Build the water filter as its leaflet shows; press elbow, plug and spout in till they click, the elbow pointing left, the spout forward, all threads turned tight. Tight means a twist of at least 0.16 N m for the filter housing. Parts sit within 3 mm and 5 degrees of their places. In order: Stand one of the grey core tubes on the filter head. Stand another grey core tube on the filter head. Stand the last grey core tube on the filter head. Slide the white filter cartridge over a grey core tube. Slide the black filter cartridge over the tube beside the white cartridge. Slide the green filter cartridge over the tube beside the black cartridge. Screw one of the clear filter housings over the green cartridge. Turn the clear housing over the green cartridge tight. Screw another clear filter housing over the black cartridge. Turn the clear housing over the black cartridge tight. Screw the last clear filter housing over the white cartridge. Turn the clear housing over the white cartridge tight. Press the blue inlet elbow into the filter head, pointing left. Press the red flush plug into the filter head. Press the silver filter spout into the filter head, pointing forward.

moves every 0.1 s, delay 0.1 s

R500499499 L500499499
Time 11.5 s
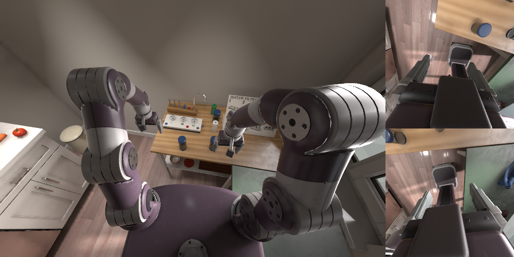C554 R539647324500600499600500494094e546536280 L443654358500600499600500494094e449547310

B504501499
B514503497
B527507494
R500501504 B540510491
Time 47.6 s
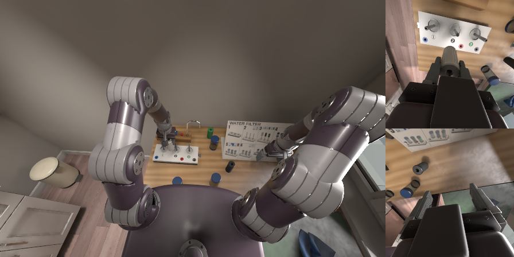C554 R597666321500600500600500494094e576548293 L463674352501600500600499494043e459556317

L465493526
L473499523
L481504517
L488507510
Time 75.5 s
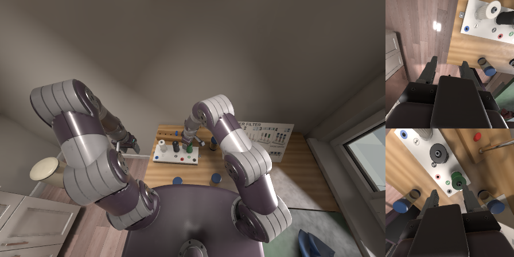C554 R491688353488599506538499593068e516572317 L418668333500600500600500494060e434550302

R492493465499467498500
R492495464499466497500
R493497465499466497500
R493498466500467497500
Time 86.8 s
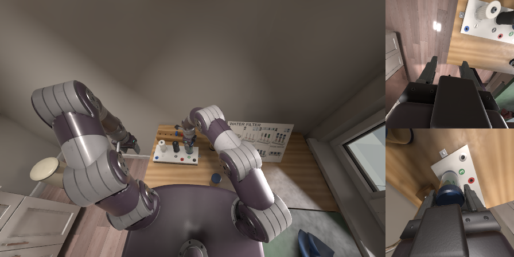C554 R494702362500600500474500403068e514590324 L418669333500600500600500494060e434551302

R501499499500446500500
R501499499501446500500
R501499499501447500500
R501499499500447499500
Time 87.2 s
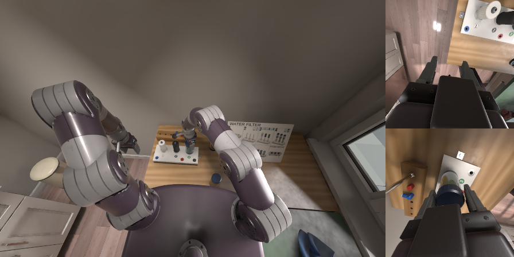C554 R494702362500600501559501419068e515589324 L418669333500600500600500494060e435551302

R501499499500446499500
R501499499500446500500
R501499499500447500500
R501499499500447500500
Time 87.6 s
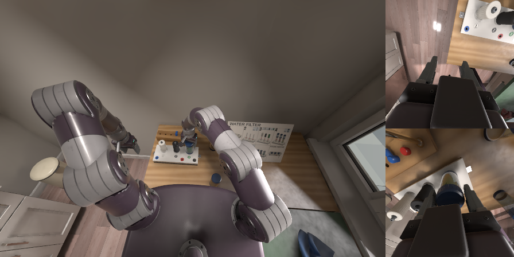C554 R494702362500600500597500476068e515590324 L418669333500600500600500494060e435551302

R501499499500447499500
R501499499501446499500
R501500499501446500500
R501499499500446500500
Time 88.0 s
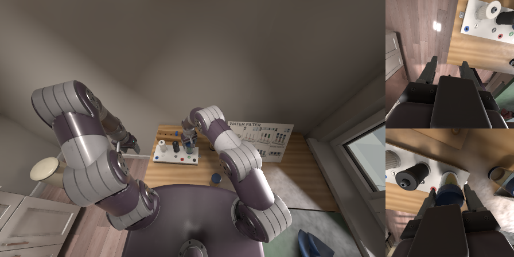C554 R494702362500600500580500560068e515590324 L418669333500600500600500494060e435551302

R501499499500447499500
R501499499500447499500
R501499498500446500500
R501499499500447500500
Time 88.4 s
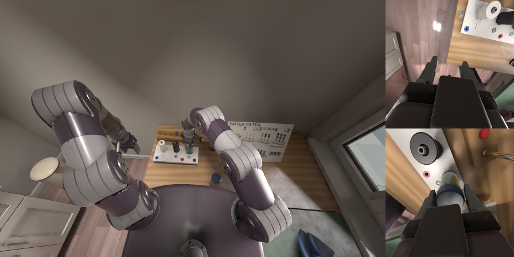C554 R494702362500600500523500597068e515590324 L418669333500600500600500494060e435551302

R501499499501447500500
R501499499501447500500
R501499499501450500500
R501499499500468500500
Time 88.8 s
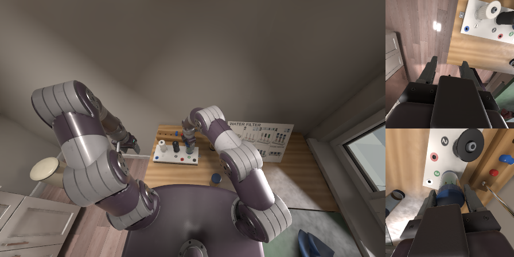C554 R494702362500600500447500585068e515590324 L418669333500600500600500494060e435551302

R501499499500488500500
hold
R501499499500501500484
hold
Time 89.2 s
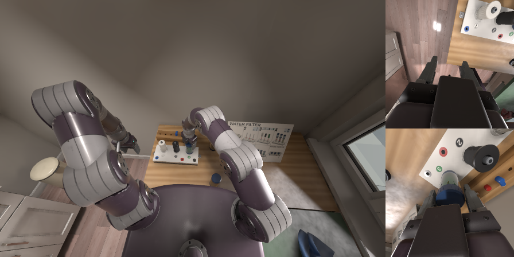C554 R494702362500600500425500566068e515590324 L418669333500600500600500494060e435551302

hold
R501500498
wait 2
R501500498500522500490
R501500498500544500500
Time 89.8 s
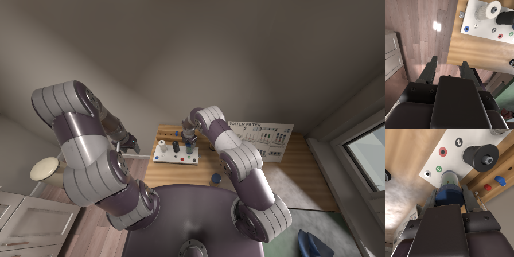C554 R494702362500600500426500567058e515590324 L418669333500600500600500494060e435551302

R501500499500553500500
R501500499500553501500
R501500499500554501500
R501500499500554501500
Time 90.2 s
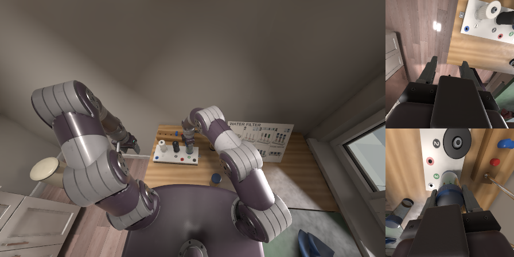C554 R494702362500600500496500600058e515590324 L418669333500600500600500494060e435551302

R501500499500554501500
R501500499500553501500
R501500499500553501500
R501500499500554501500
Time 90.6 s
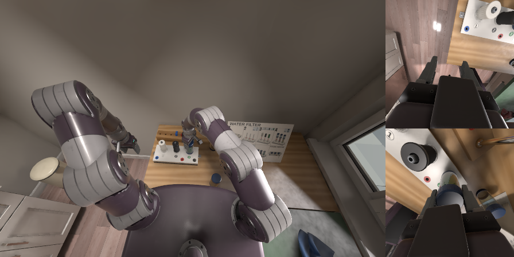C554 R494702362501600500568500573058e515590324 L418669333500600500600500494060e435551302

R501500499500554501500
R501500499500553502500
R501500499501553502500
R501500499501554502500
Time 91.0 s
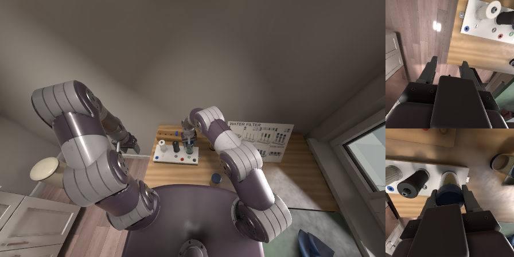C554 R495702362501600500599499512058e515591324 L418669333500600500600500494060e435551302

R501500499501554502500
R501500499501554502500
R501500499501554502500
R501500499501554502500
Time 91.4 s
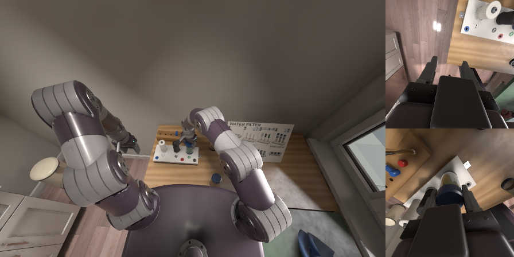C554 R495703362501600499578499438058e515591324 L418669333500600500600500494060e435551302

R501500499501553502500
R501500499501553501500
R501500499501554501500
R501500499501554501500
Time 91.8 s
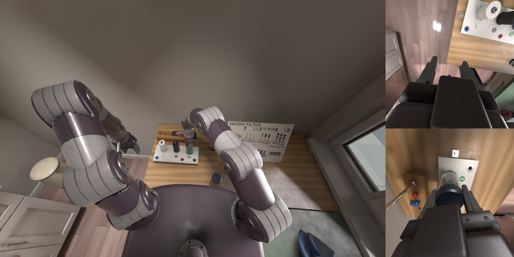C554 R494703362501600499511499401058e515591324 L418669333500600500600500494060e435550302

R501500499502553501500
R501500499501546501510
R501500499501509500500
R501499500502470500500
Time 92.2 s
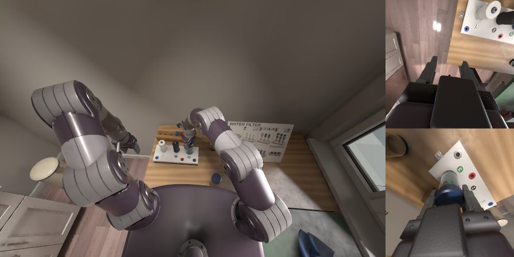C554 R494703362500600499440499420068e515591324 L418669333500600500600500494060e435551302

R501498499501450500500
R501498499501446500500
R500499500501447500500
R500499499500447500500
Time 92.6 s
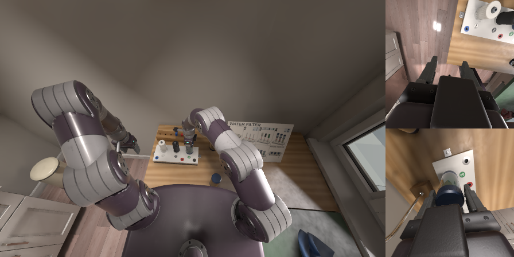C554 R494703362500600500494500400068e515591324 L418669333500600500600500494060e435551302

R501499499500446500500
R501499499500446500500
R501499499500446499500
R501499499501447499500
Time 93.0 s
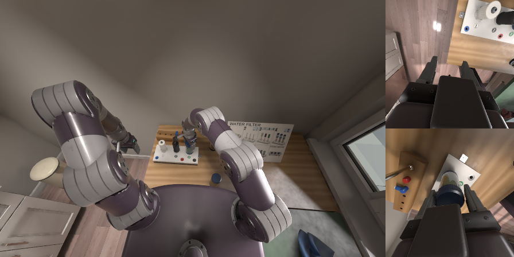C554 R494703362500600500574500432068e515591324 L418669333500600500600500494060e435551302

R501499499501447500500
R501499499500447500500
R501499499500447500500
R501500499500447499500
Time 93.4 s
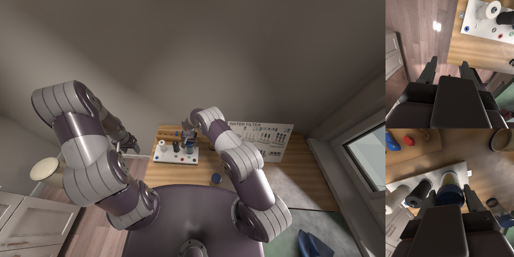C554 R494703363500600500600500505068e515591324 L418669333500600500600500494060e435551302

R501500499500446499500
R501499498500446500500
R501498499500447500500
R501499499501447500500
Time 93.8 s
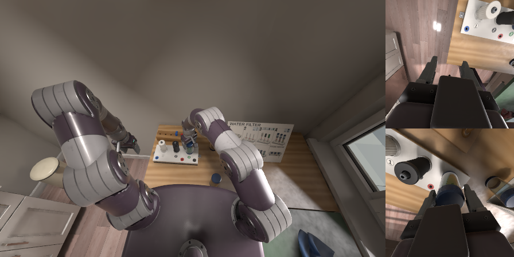C554 R494703362499600500567500574068e515591324 L418669333500600500600500494060e435551302

R501499499501446500500
R501499499501446499500
R501499499500446499500
R501499499500447499500
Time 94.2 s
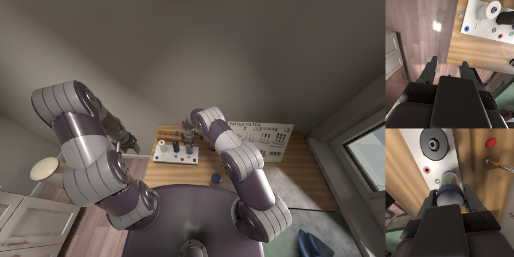C554 R494703362500600500494500600068e515591324 L418669333500600500600500494060e435551302

R501499499501447500500
R501499499501450500500
R501499499500468500500
hold
